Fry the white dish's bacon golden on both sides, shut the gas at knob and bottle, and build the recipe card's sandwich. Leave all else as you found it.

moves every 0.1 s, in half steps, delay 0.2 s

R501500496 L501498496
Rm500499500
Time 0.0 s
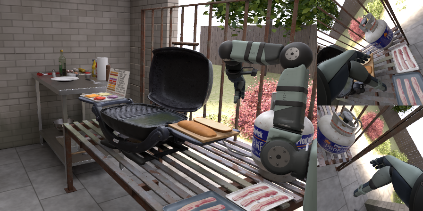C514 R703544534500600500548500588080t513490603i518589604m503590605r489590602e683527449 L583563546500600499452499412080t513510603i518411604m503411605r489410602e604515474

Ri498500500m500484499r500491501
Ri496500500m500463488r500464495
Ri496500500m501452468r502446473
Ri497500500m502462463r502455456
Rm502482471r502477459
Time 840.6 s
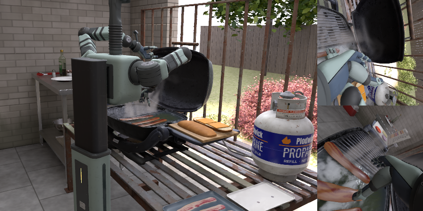C514 R482609711500600500448500585080t513483600i518595601m504596602r489596599e533527642 L497529711600500500500423436039t512496604i513426605m506463562r492466555e390504712

hold
R501498496
R503500495
hold
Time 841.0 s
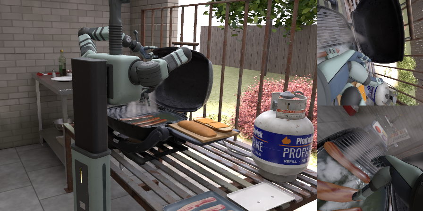C514 R482609711500600500448500585080t513483600i518595601m504596602r489596599e533527641 L497530711600500500500423436039t512496604i513426605m506463562r492466555e390504712

hold
hold
B499501501
B496506508
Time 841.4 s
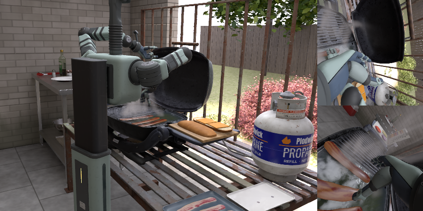C514 R482609711500600500448500586080t513483600i518595601m504596602r489596599e533527641 L497530711600500500500423436039t512496604i513426605m506463562r492466555e390504712

B490513519
B488516523
B492510515
hold
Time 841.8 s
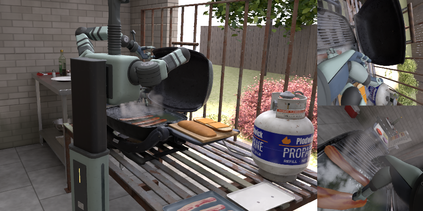C514 R470609713500600500444500583080t513483600i518595601m504596602r489596599e526527646 L485529714600500506503423436039t512496604i513426605m506463562r492466555e380504710

hold
hold
hold
hold
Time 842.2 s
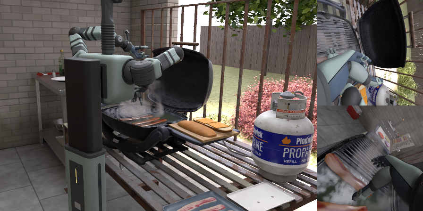C514 R471609713500600500444500583080t513483600i518595601m504596602r489596599e525527646 L487530714600500506504423436039t512496604i513426605m506463562r492466555e379504710

hold
hold
hold
hold
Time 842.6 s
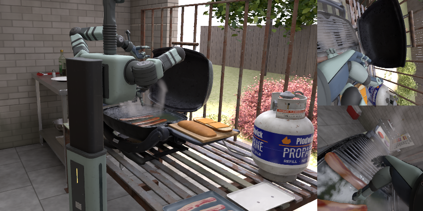C514 R470609713501600500444501583080t513483600i518595601m504596602r489596599e524527647 L484529715600499506503423436039t512496604i513426605m506463562r492466555e378504710

R504498497
Rt500501500i499500500m500496500 L499498496
R495498497t500502501i498498501m500481499r500487503
Rt500504502i496496502m500452486r500456495
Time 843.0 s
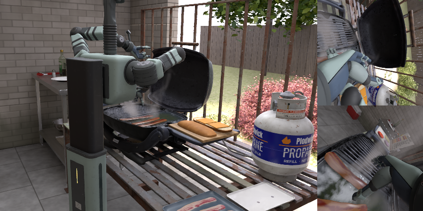C514 R471609713500600500444500583080t513483600i518595601m504595602r489596599e524527647 L486530714600500506504423436039t512496604i513426605m506463562r492466555e378504710

Rt500505503i496495503m501447467r502440471 L499498496
Rm502461463r502452456
Rm502484475r502478461
Rt500502501
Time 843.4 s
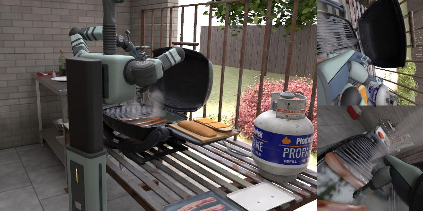C514 R470609713500600500444500583065t513487602i514591603m504540575r491537576e524527647 L485529714600500506503423436039t512496604i513426605m506463562r492466555e378504710

Rm500499495
Rt500502501i499494502
R500510498t500505501i499490500
R502526498500498500500t500508501i500488495
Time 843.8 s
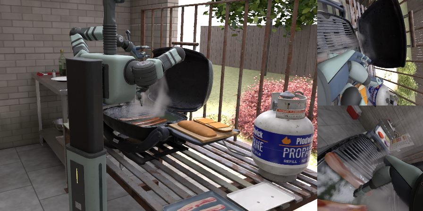C514 R470609713500600500444500583059t513490603i513587604m505536563r491533556e524527647 L485529714600500506503423436039t512496604i513426605m506463562r492466555e378504710

R504542499500496500500t500510498i500488490
R504550501502494500500t500511494
R502548500i500497494
R500536500502496502500i500498496
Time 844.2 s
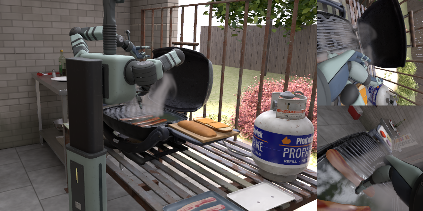C514 R471618713500600500441501581042t512499603i513573597m505536562r491533556e524532648 L485529714600500506504423436039t512496604i513426605m506463562r492466555e378504710

R500520498
R501506496500500500500t499498490
Rt499502492
Rt500503494
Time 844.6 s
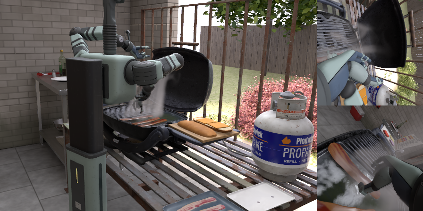C514 R471623714500600500440500580036t513505597i513571593m505536562r491533556e524536649 L485529714600500506504423436039t512496604i513426605m506463562r492466555e378504710

Rt500505501i500494499m500500499r500500499
Rt500499501i500500499m500501500
Rt500500499i500501500m500500501
Rm500500501
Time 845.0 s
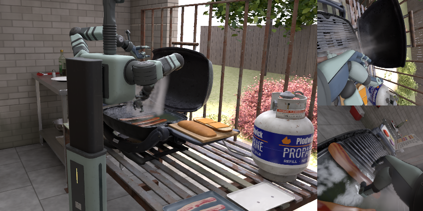C514 R471623714500600500440500580031t513508595i513568592m505537562r491533555e524536649 L485529714600500506504423436039t512496604i513426605m506463562r492466555e378504710

hold
hold
R502514498t500503498i500498499
R501530496t500507499i501493499m500500499
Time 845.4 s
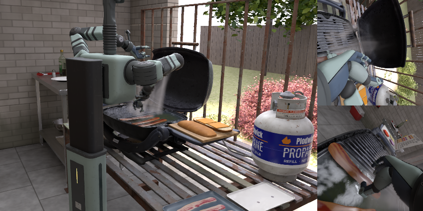C514 R471623714500600500440500580033t513508592i513571593m505537563r491533555e524536649 L485529714600500506504423436039t512496604i513426605m506463562r492466555e378504710

R499538496t500501499i500499499
R499538496t500505499i500495498
R499532496t500498499i500502499
R500522498i500501500
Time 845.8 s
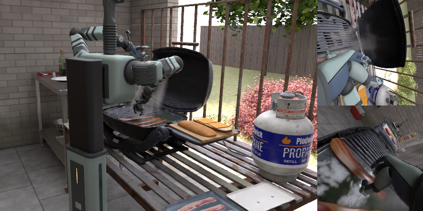C514 R471632713500600500440500580026t513512591i513566591m505537562r491533555e523541650 L485529715600500506504423436039t512496604i513426605m506463562r492466555e378504710

Rt500498500
R501502496m500500501
hold
hold
